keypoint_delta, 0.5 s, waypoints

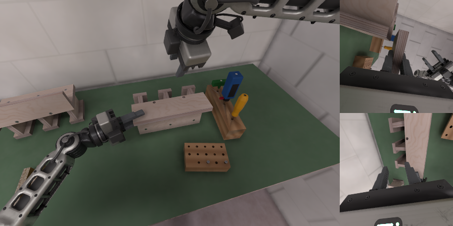R 19 211 346, -17 87 46, 30 49 -82, 42. L -96 375 301, 85 2 52, -1 -100 7, 18. Base. Head 0 50. Camera 536, 0 77 64, 100 0 0

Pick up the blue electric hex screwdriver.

R500500500500500500500500500 L501508498502511496501476501 B500500500 E501500
